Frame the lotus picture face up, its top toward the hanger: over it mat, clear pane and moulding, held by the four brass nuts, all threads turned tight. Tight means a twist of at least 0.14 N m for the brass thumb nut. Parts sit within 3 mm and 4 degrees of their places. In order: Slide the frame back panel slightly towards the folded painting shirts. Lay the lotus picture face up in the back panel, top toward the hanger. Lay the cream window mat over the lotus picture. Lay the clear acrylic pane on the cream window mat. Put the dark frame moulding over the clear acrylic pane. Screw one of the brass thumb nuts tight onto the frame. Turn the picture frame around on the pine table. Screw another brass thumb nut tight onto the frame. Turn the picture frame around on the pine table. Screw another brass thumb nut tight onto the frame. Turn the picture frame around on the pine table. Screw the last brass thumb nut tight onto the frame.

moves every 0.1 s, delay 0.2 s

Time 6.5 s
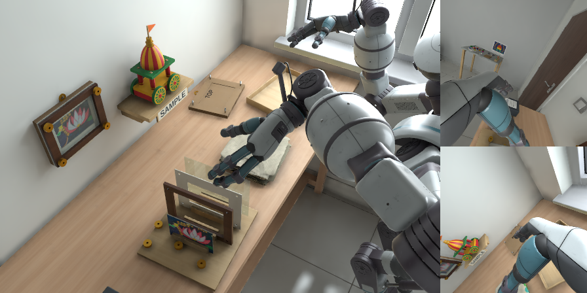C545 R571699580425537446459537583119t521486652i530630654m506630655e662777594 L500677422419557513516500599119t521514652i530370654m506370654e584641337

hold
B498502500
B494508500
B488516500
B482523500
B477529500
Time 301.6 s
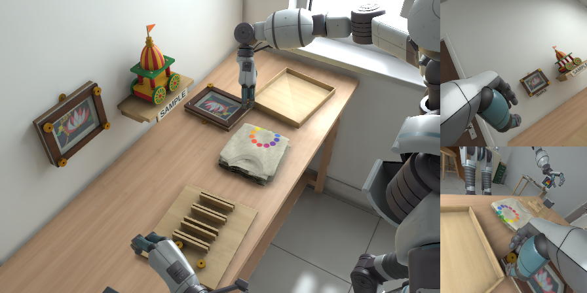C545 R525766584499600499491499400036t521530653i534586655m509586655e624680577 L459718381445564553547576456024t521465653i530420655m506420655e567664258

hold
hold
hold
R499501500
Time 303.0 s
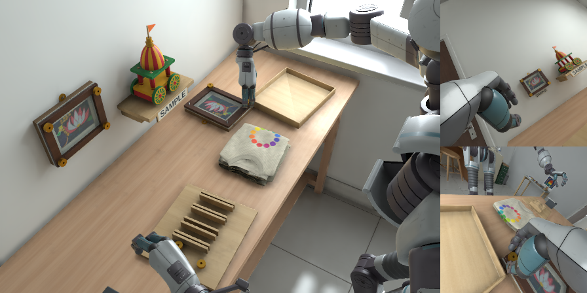C545 R526766585500600500491500400023t522537653i534580655m509580655e622681577 L459718381445564553547576456024t521465653i530420655m506420655e567664258

R500500500500509500500t501513496i499495498m499494497
R500500500500518500500t502521493i499493497m499492496
R501500500500533500500i499493497e538496507
R501500499500546501500i499492497m500490496
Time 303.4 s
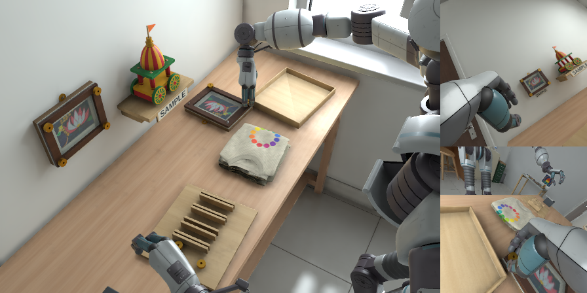C545 R526766585500600500485500401017t521539653i533575654m509577654e625681577 L459718381445564553547576456024t521465653i530420655m506420655e567664258

R501499499500549501500t502517495e554489507
R501499499500547501500e546482506
R500499499500540501500e534477505
R500499499500532501500e522475505
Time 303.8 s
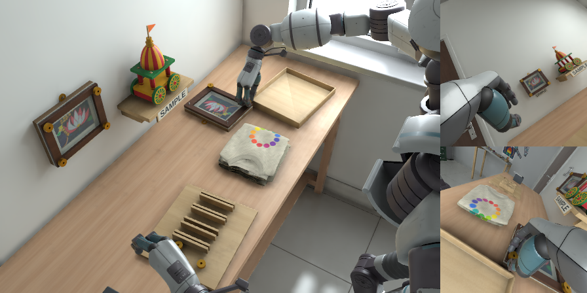C545 R526767585501600500433501426014t521541652i534575653m509577654e642678581 L459718381445564553547577456024t521465653i530420655m506420655e567664258

R500500499500527501500e513473504
R500500500501525501500e507473504
R501499500501524501500
R501500499500522501500
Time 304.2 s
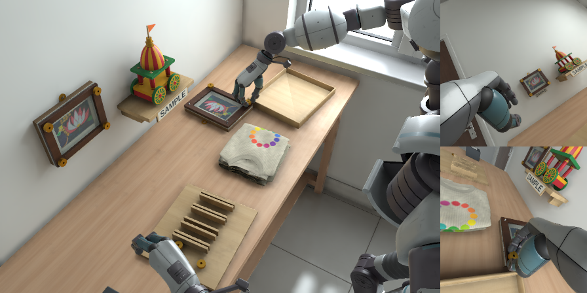C545 R526767584501600500406501467014t521541652i534574653m509576654e651668583 L459718381445564553547576456024t521465653i530420655m506420655e567664258

R500500499500521500500e502487501
R500500500500521500500
R500500500500521500500
R500500500500522500500
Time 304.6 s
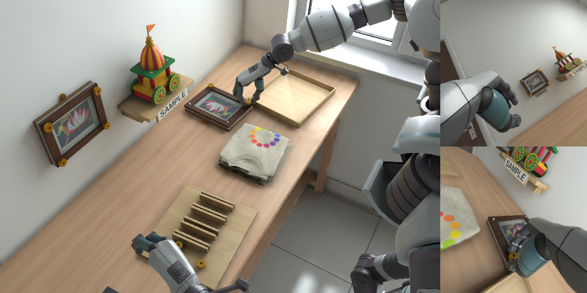C545 R526767584500600500400500500014t521541652i534574653m509577654e653661584 L459718381445564553547577456024t521465653i530420655m506420655e568664258

R500500500501525500500e501508499
R500500500501529500500
R499499500501532500500
R499499499500536500500
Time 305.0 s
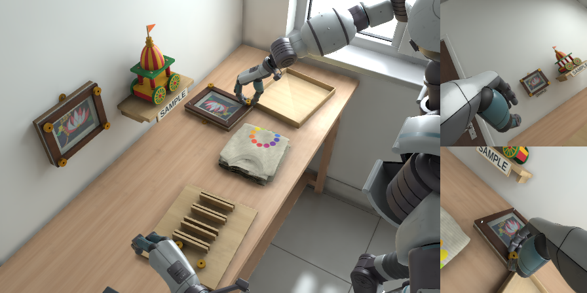C545 R526767584500600500405500532014t521541652i534574653m509577654e654663583 L459718381445564553547577456024t521465653i530420655m506420655e567664258

R499499499500544500500e476512499
R498499500501550500500
R498499500501554499500e454515496
R498499499501555499500
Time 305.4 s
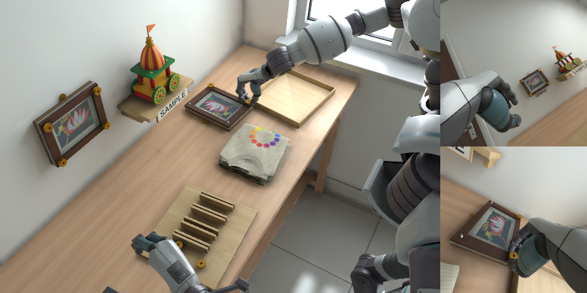C545 R526767584499600499435501576014t521541652i534574653m509577654e650668583 L459718381445564553547576456024t521465653i530420655m506420655e567664258

R499499499501555498500e446516490
R499499499500555498500
R499499499500555498500e450518486
R499500498500555498500
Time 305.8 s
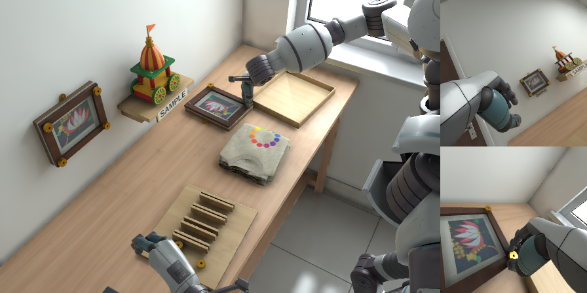C545 R526767584498600500508500600014t521541652i534575653m509577654e631675580 L459718381445564553547576456024t521465653i530420655m506420655e567664258

R499498499500555498500e459519483
R499498499499551498500
R499499499499542499500e474509488
R500500498499530499500e481498494
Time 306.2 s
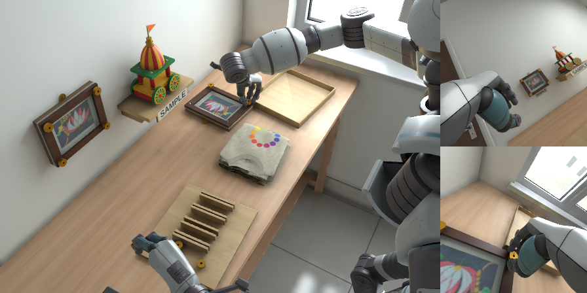C545 R525767584498600501577501564014t521541652i534575653m509577654e614683574 L459718381445564553547576456024t521465653i530420655m506420655e567664258

R500498499499516499500t503518495i498492498
hold
hold
Rt503516495m499491497
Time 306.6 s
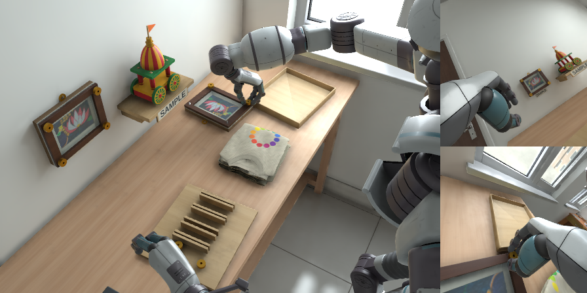C545 R525767584500600500597500523014t521541652i534575654m509577654e606684570 L459718381445564553547576456024t521465653i530420655m506420655e567664258

Rt503511497i498494498m499494498
hold
R501498500
Rt501511496
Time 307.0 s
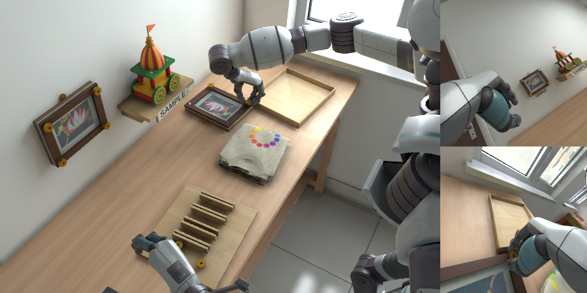C545 R525767584500600500597500523015t522541653i534575654m509577654e606685570 L459718381445564553547576456024t521465653i530420655m506420655e567664258

R501498500
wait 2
Rt501510497i499495498m500495498
R500498500t500504499i500498499m500498499
Rt500499500i500501500m500501500
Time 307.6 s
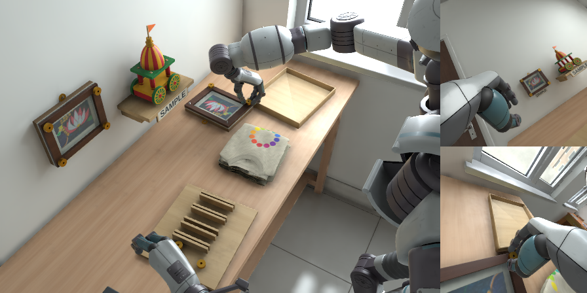C545 R525766584500600500597500523015t522540653i533575654m508576654e606684570 L459718381445564553547576456024t521465653i530420655m506420655e567664258

R500498499500499500500
R500498499500498500500t500499500i500501500m500501500
R500499500500495500500t500499500i500501500m500501500
R500500500500489500500t500498500i500502500m500502500
R500500499500482500500t500494500i500506500m500507500
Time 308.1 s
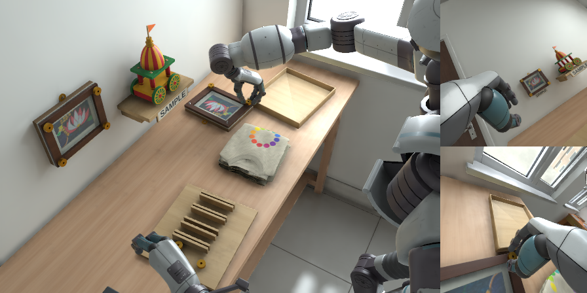C545 R525766584500600500597500525019t522538653i533577654m508578655e606684571 L459718381445564553547577456024t521465653i530420655m506420655e567664258

R501500500500467500500t500493500i500508500m500509499e515487509
R501500500500454500500m501506500
R501499500500447500500t500496500e533479515
R502501498500445501500
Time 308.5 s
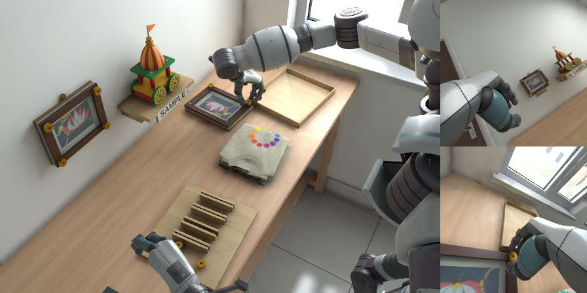C545 R525766584500600500581500558032t522533653i533584654m508585654e609681573 L459718381445564553547577456024t521465653i530420655m506420655e567664258

R501499499500445501500e544479515
R502501499500446501500
R501499500500446501500e550482511
R501500500499445501500
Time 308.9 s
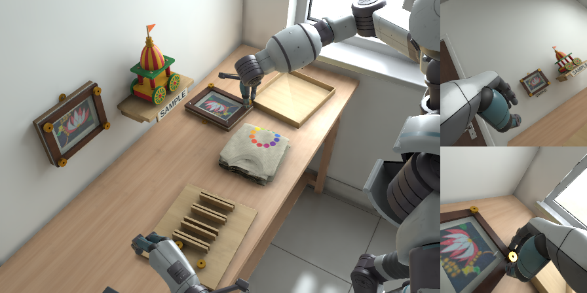C545 R526766584501600500515500599036t522530653i533586654m509587654e624673579 L459718381445564553547577456024t521465653i530420655m506420655e567663258

R501499500499445501500e550484506
R502500500499447501500
R501499500498453502500e533486502
R500500501498460502500
